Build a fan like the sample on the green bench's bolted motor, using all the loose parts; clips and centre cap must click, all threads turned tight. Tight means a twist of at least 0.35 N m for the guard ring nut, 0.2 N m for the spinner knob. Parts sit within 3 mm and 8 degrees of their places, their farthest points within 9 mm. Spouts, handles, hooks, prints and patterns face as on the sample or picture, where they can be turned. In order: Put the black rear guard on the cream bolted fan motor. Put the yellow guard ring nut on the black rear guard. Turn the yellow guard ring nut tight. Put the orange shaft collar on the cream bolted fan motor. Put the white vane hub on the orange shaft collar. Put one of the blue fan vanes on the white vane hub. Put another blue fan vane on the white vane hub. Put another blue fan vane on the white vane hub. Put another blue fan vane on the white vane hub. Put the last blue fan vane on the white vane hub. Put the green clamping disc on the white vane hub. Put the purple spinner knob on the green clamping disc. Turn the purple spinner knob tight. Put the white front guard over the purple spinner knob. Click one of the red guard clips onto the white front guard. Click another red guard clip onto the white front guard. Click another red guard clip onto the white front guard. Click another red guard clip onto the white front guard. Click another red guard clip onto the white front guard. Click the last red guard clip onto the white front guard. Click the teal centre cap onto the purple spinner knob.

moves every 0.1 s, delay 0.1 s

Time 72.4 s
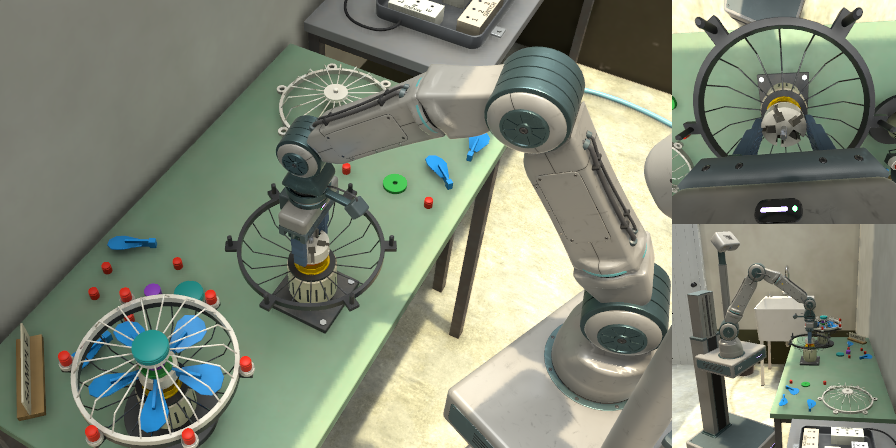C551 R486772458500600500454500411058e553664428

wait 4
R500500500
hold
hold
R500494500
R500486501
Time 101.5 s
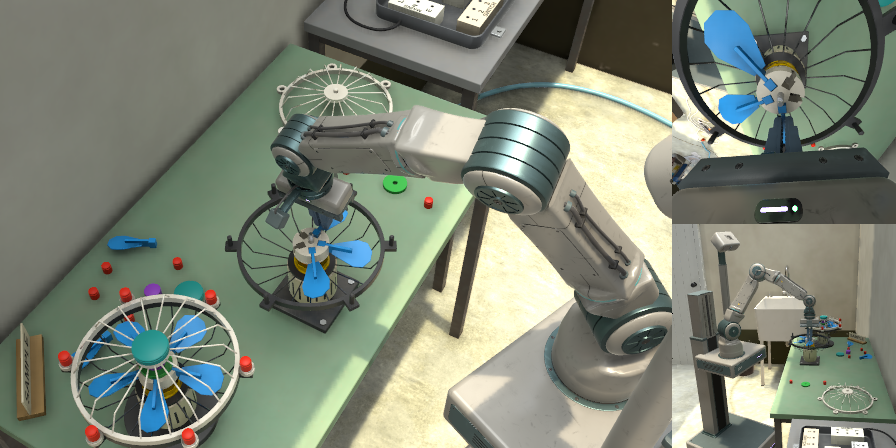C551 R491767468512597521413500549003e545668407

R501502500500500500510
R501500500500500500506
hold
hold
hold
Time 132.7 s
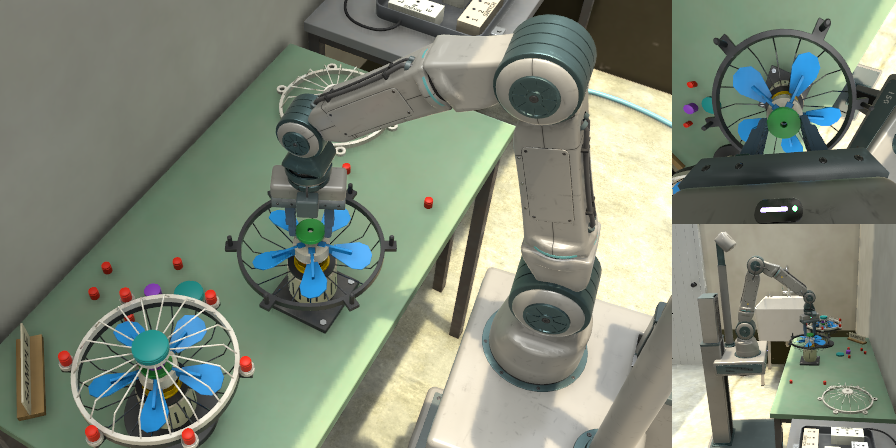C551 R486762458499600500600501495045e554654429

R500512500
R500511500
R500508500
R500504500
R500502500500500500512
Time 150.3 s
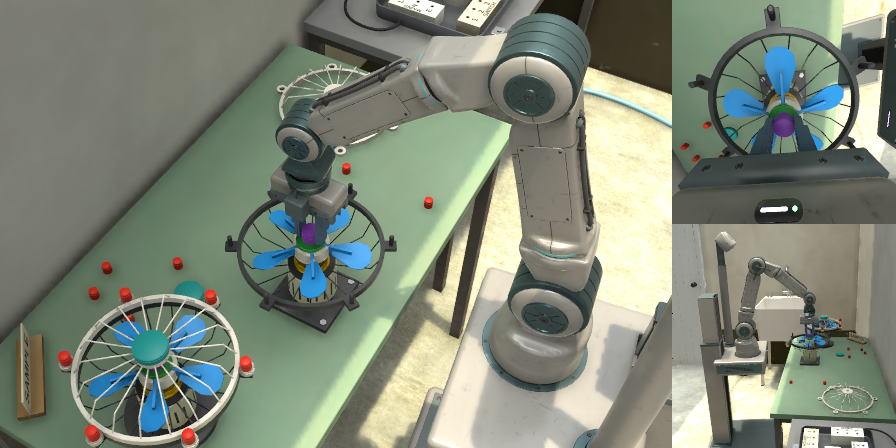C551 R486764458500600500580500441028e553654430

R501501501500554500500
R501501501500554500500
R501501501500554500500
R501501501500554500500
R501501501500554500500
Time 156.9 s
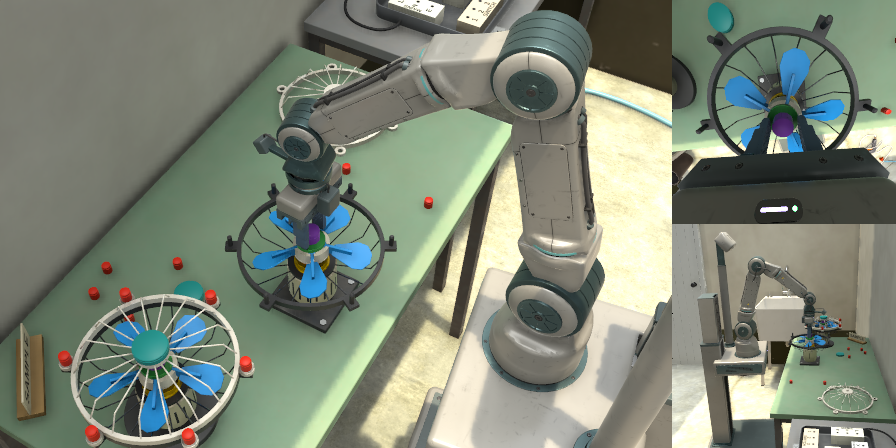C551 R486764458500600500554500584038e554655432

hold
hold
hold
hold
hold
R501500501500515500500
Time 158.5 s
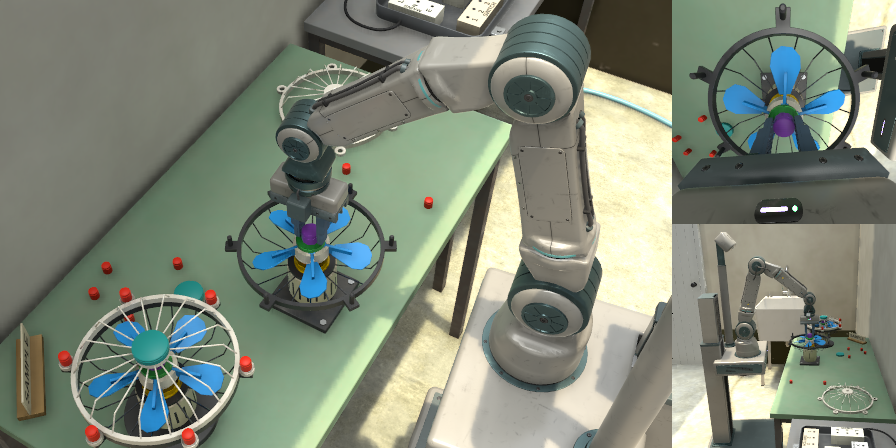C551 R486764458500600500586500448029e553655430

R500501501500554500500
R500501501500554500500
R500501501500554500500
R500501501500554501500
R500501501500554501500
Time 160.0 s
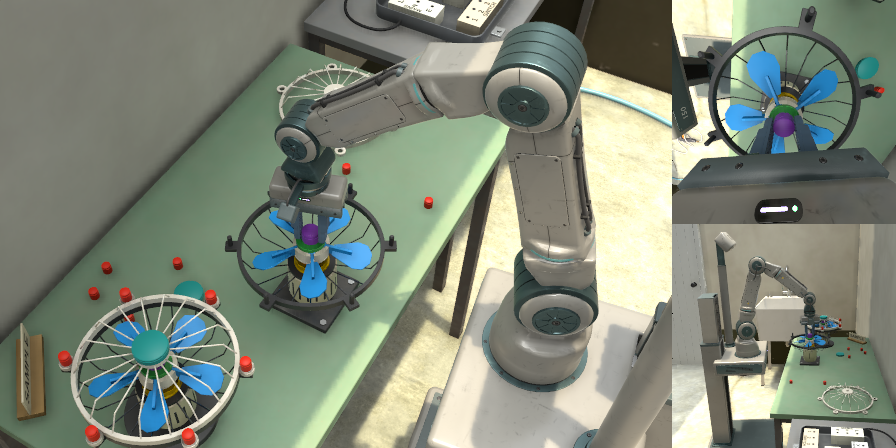C551 R486764458500600500405500532029e551655427

R501501501500554501500
R501501501500554500500
R501501501500554500500
R501501501501553500500
R501501501501548500500
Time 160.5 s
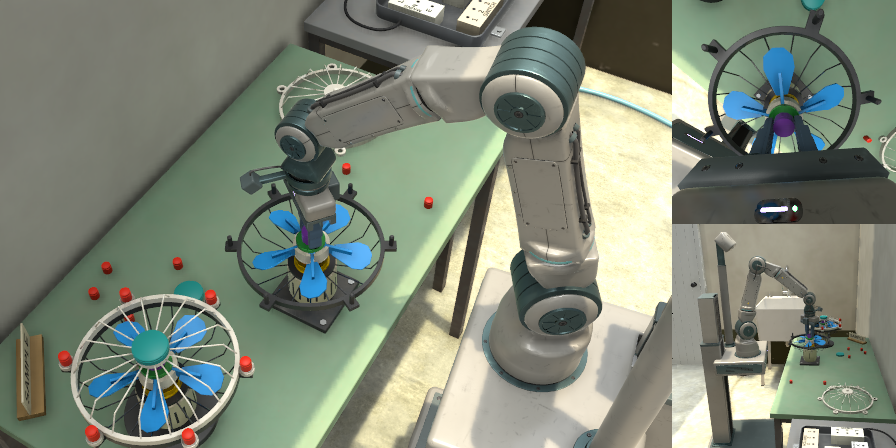C551 R486764458500600500473500596029e550655425

R501501501500539500500
R501501501501523500500
hold
hold
R501501501501500500500
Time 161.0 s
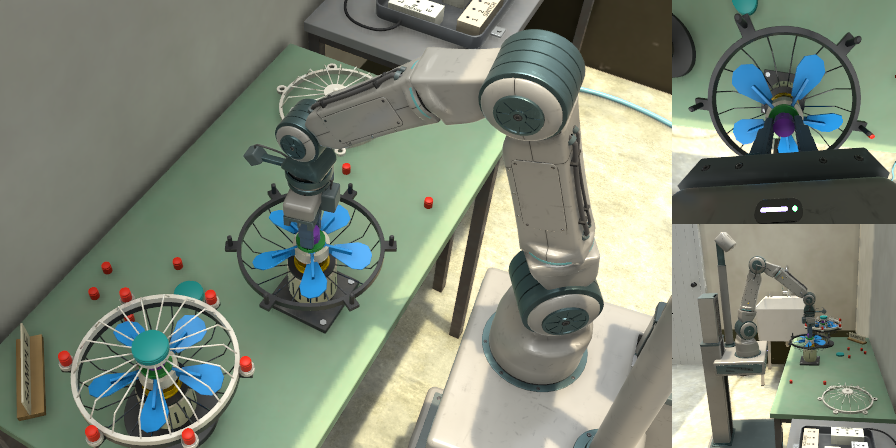C551 R486764458500600500529500596029e550655424

R501501501501500500510
R501501501501500500509
R500501500
hold
R500500500500497500500
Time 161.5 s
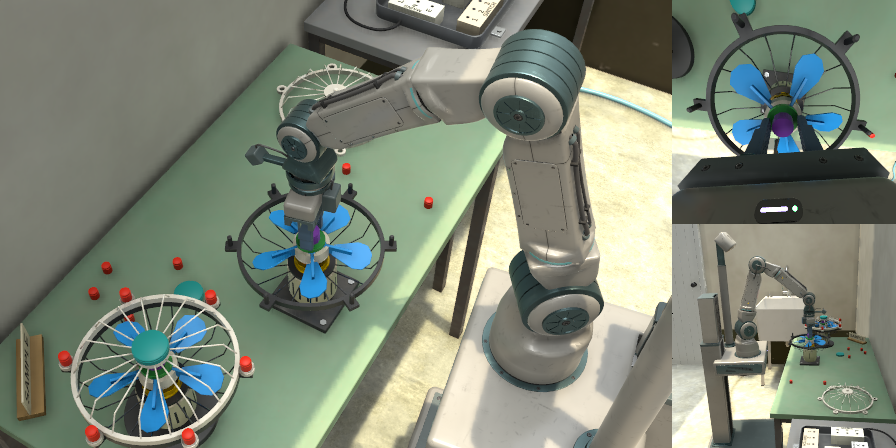C551 R486764458500600500529500596038e550655424

R500500500500484500500
R500500500500470500500
R500500500500458500500
R500499500500450500500
R500499501500447500500
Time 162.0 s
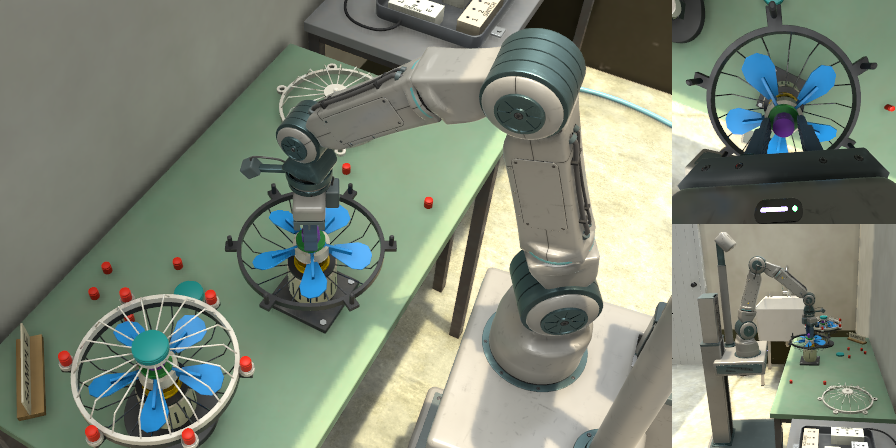C551 R486764458500600500500500600038e550655425

R500500500500446500500
R500500500500446500500
R500500500500447500500
R500500500500447500500
R500500500500447500500
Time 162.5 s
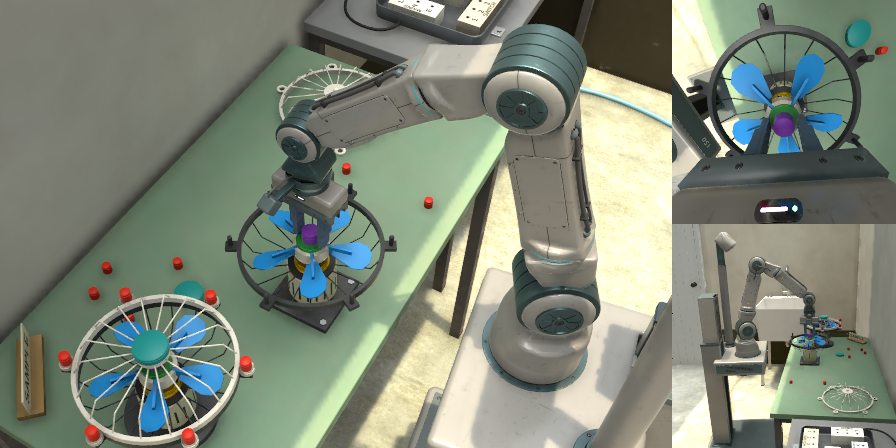C551 R486764458500600500413500549038e551655426

R500499500500446500500
R500499500500446500500
R500500500500447500500
R500500501500447500500
R500500500500446500500
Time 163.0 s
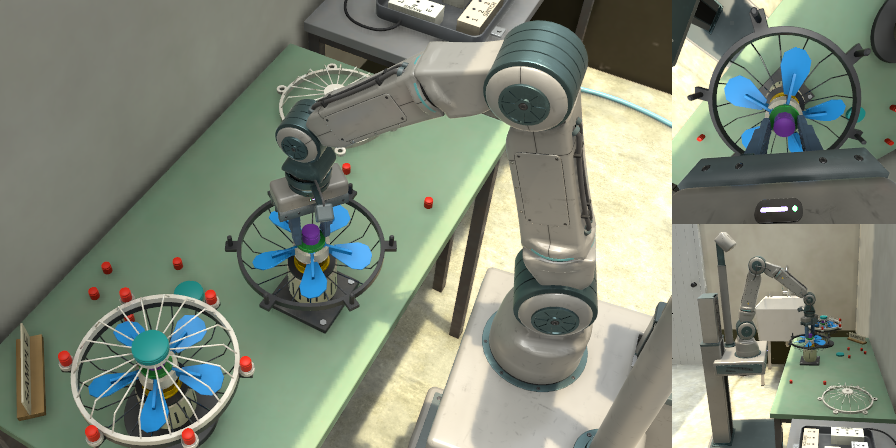C551 R486764458500600500411500455038e552655428

R500500500500446500500
R500500500500447500500
R500500500500447500500
R500500500500446500500
R500500500500446500500
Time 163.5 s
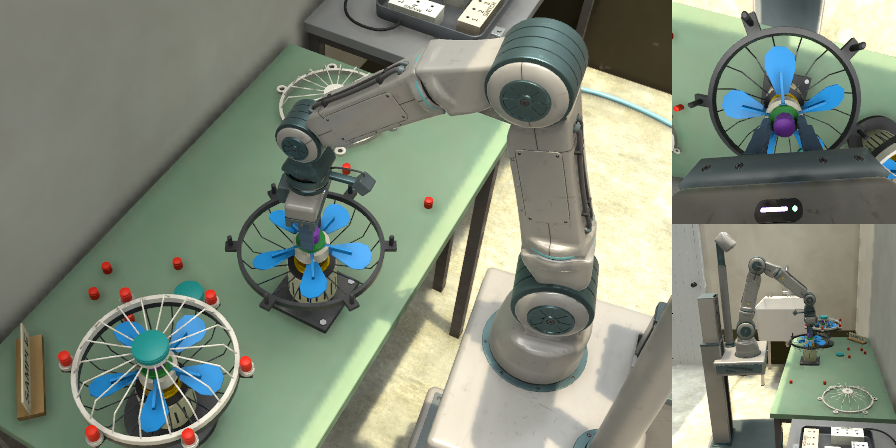C551 R486764458500600500487500401038e552655429

R500500500500447500500
R500499500500447500500
R501499501500446500500
R500500500500446501500
R500500500500447501500
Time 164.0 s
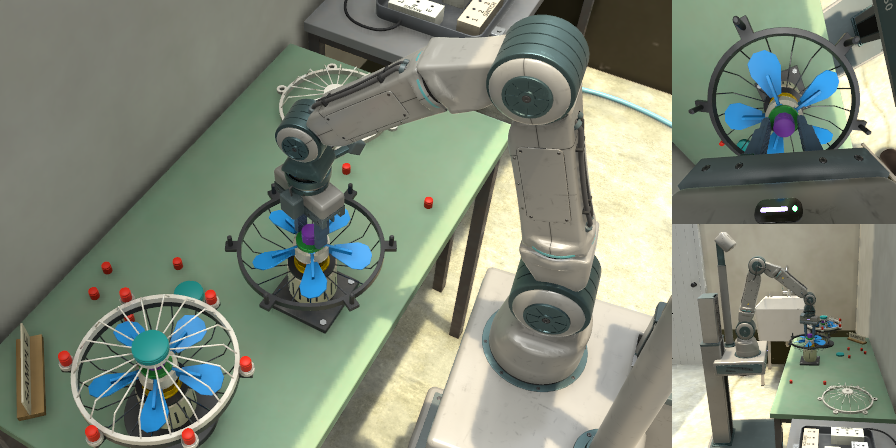C551 R486764458500600500568500426038e553655430

R500500500501447500500
R500500500501446500500
R500500500500446500500
R501500500500447500500
R501500500500448500500
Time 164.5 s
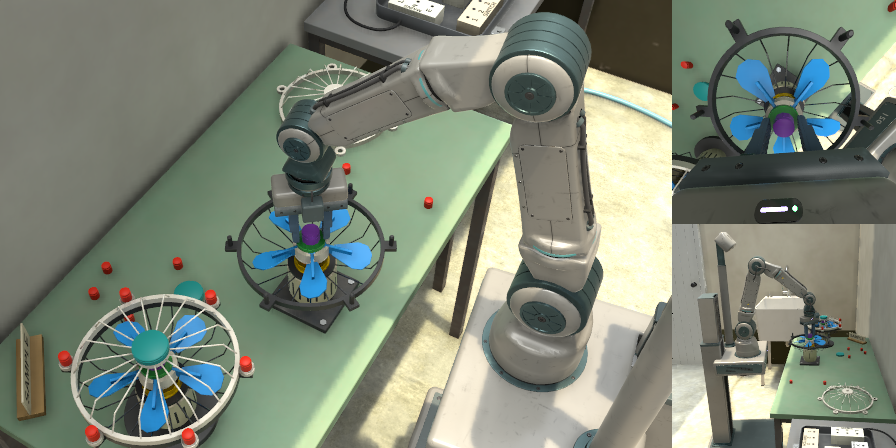C551 R486764458499600500597501525038e554655431

R500500500500453500500
R500500500500461500500
R500500500500477500500
hold
R500500500500499500500
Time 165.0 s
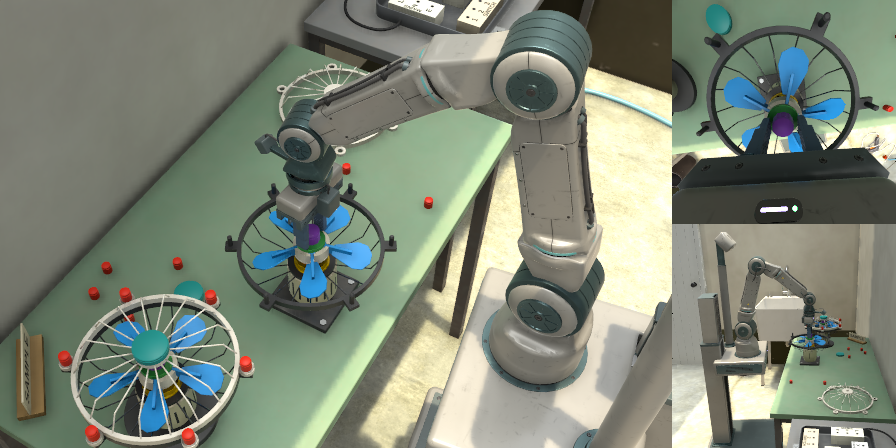C551 R486764458499600500555500583038e554655432

R500500500500500500462
hold
hold
R500500501
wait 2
R500500501500516500500
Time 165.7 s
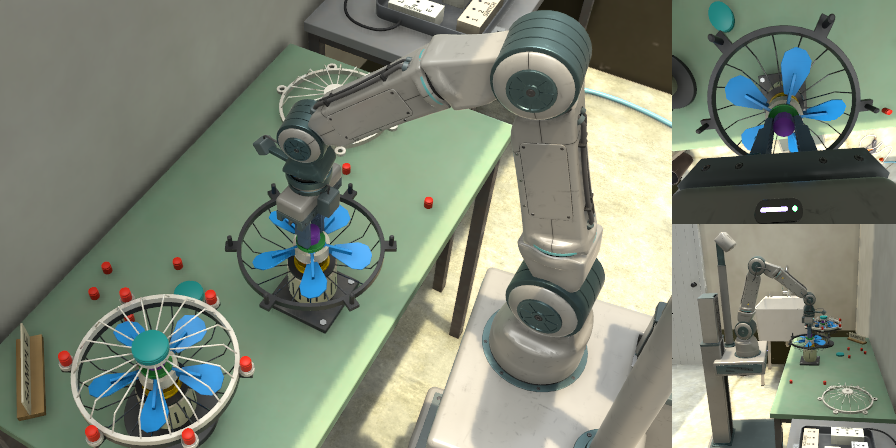C551 R486764458499600500554500584028e554655432

R500501501500533500500
R500501501500545500500
R500501501500552500500
R500501501500555500500
R500501501500556500500
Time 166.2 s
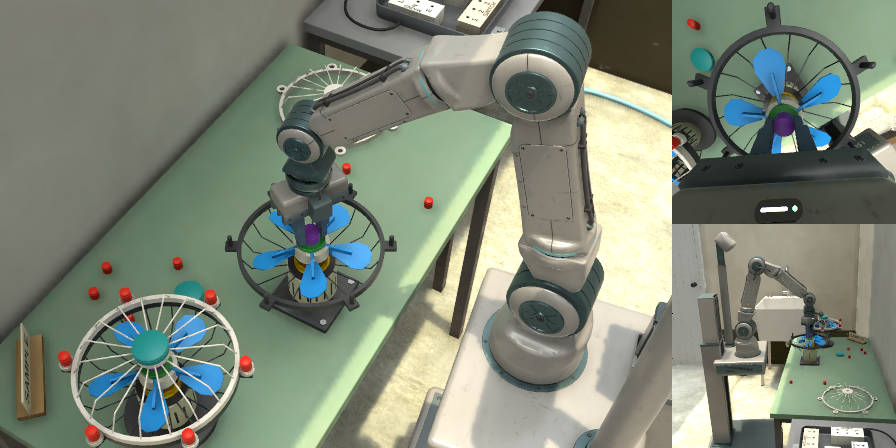C551 R486764458499600500592500540028e554655431

R500501501500556500500
R501501501500556500500
R501501501500556500500
R501501501500556500500
R501501501500556500500
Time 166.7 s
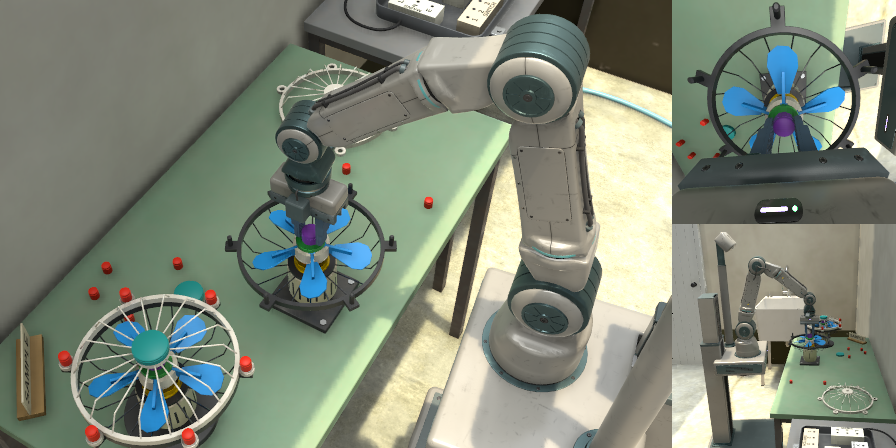C551 R486764458500600500583500444028e553655430

R501501501500556500500
R501501501500556500500
R501501501500556500500
R501501501500556501500
R501501501500556501500
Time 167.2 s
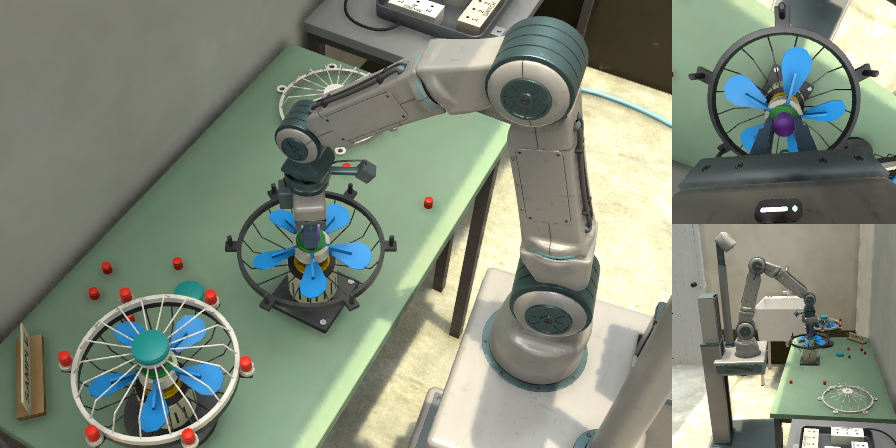C551 R486764458500600500497500400028e552655429

R501501501500556500500
R501501501500556500500
R501501500500556500500
R501501500500556500500
R501501500500556500500
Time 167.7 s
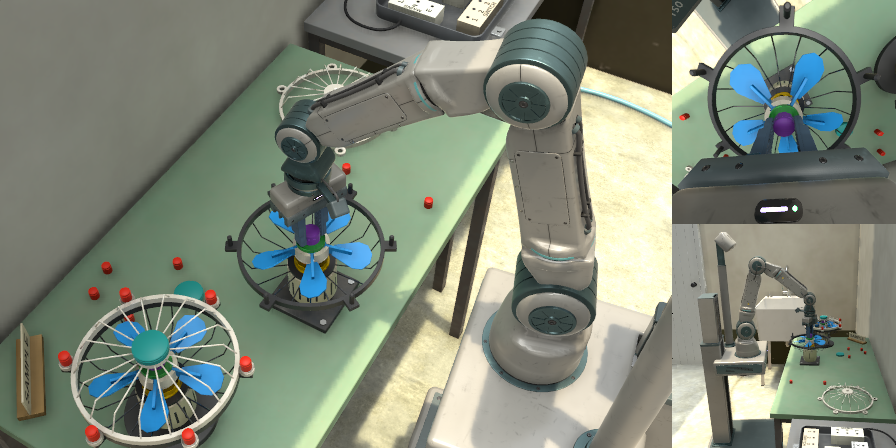C551 R486764458500600500414500449028e552655428

R501501500500556500500
R501501500500555500500e498500494
R501501500500555500500
R500501500500556500500
R500501500500556500500
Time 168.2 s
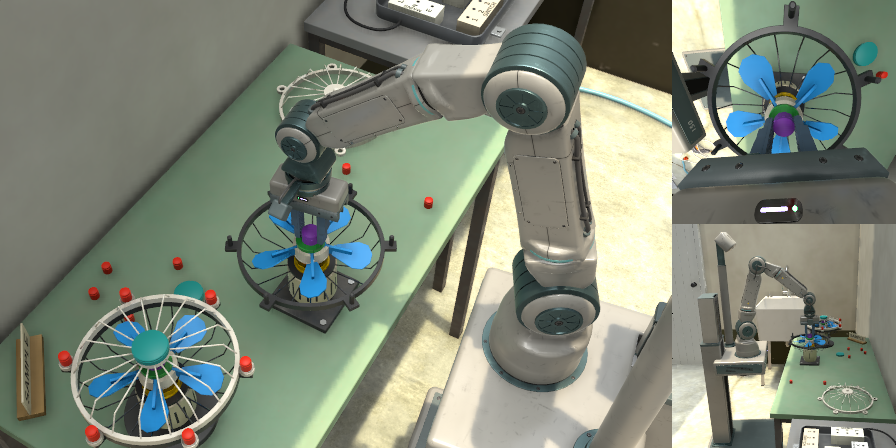C551 R486764458500600500411500546028e551655426

R500501500500555500500
R500501500500554500500
R500501500500549500500
R500501500500540500500
R500501501500524500500
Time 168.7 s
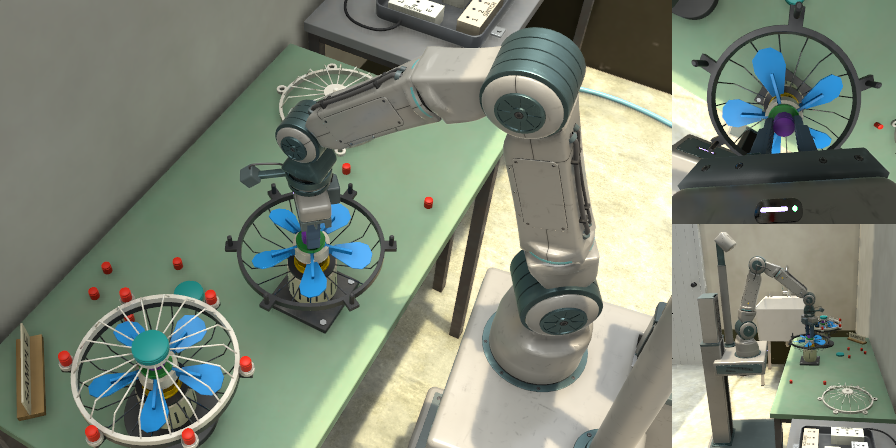C551 R486764458500600500480500598028e550655425

hold
hold
hold
R500501501500499500510
hold
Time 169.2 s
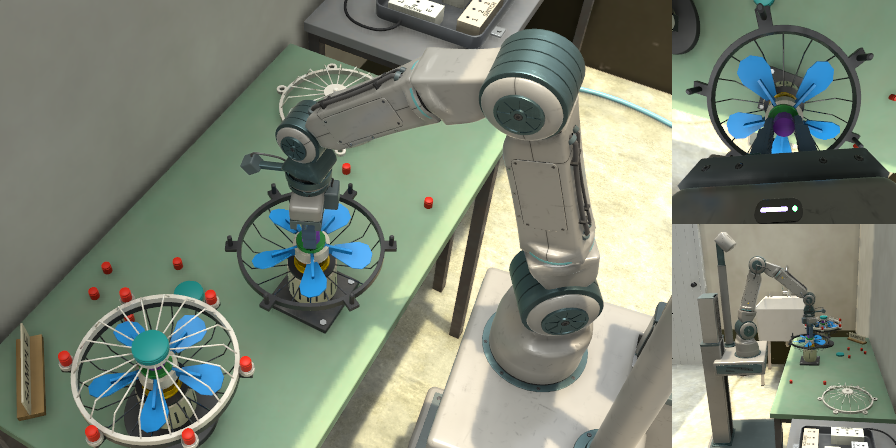C551 R486764458500600500510500600028e550655424

hold
hold
R500500499500492500500
R500500500500477500500
R500500500500462500500
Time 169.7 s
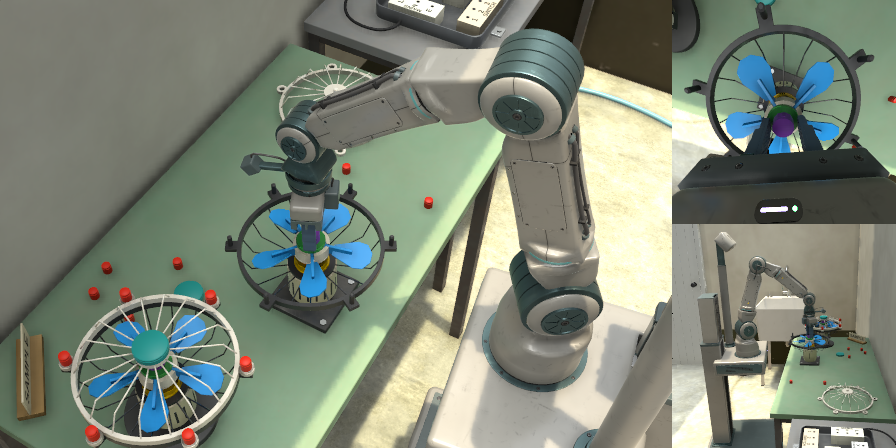C551 R486765458500600500508500600038e550655424

R500499500500451500500
R500499500500446500500
R500500500500445500500
R500500500500445500500
R500500500500445500500
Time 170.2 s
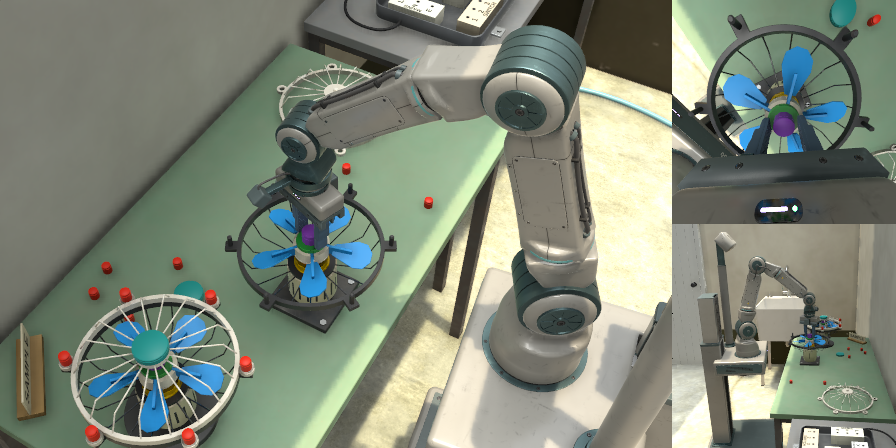C551 R486764458500600500428500569038e551655426

R500500500500445500500
R500500500500445500500
R500500500500444500500
R500499500500444500500
R500499501500445500500
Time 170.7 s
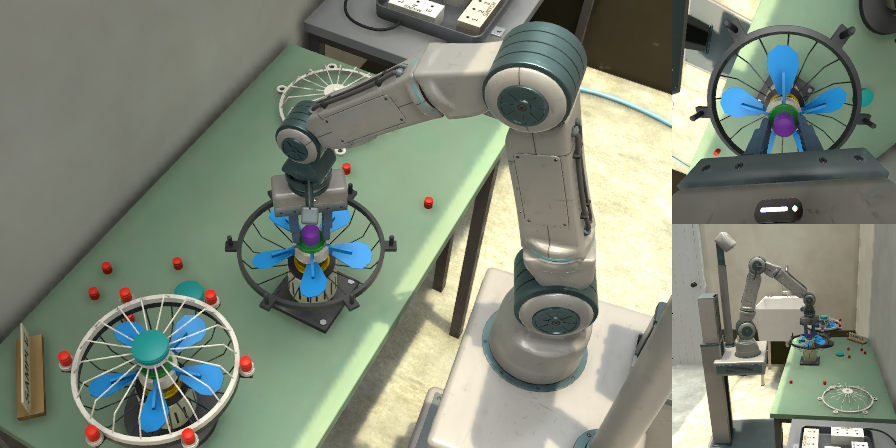C551 R486764458500600500403500476038e551655427

R500500500500445500500
R500500500500445500500
R500500500500445500500
R500500500500444500500
R500500500500444500500
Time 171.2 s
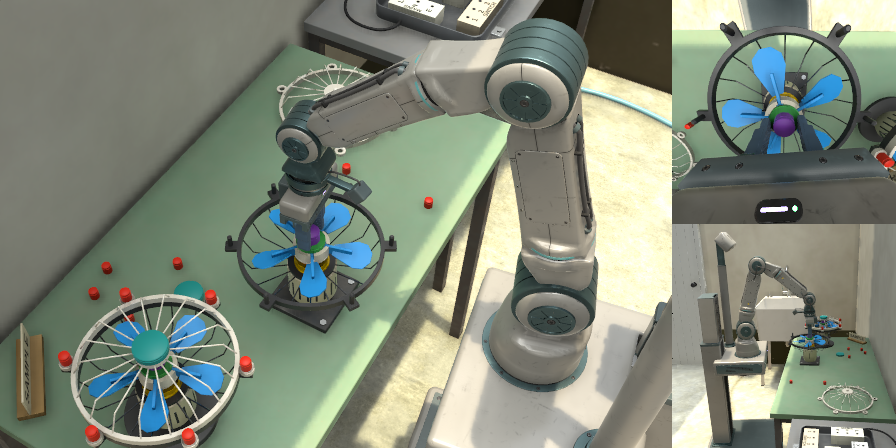C551 R486764458500600500468500405038e552655429

R501500500501445500500
R501500500501445500500
R500500500500445500500
R500500501500445500500
R500500500500444500500
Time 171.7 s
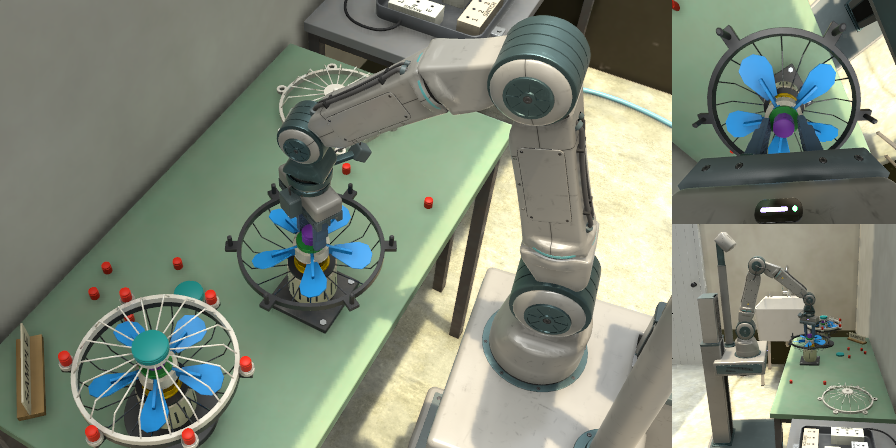C551 R486764458499600500563501422038e553655430

R500499500500444500500
R500499500500445500500
R500500500500445500500
R500500500501445500500
R500500500501445500500
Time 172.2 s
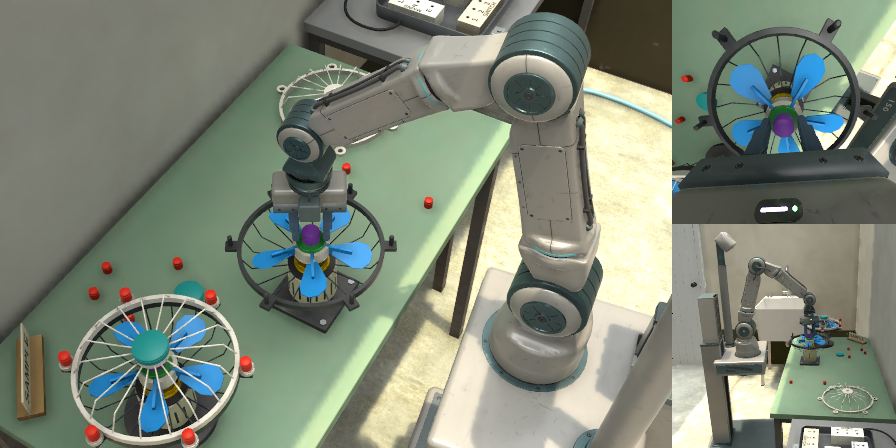C551 R486764458500600500599500512038e553655431

R500500500500448500500
R500500500500454500500
R500500500500468500500
R500500500500485500500
hold
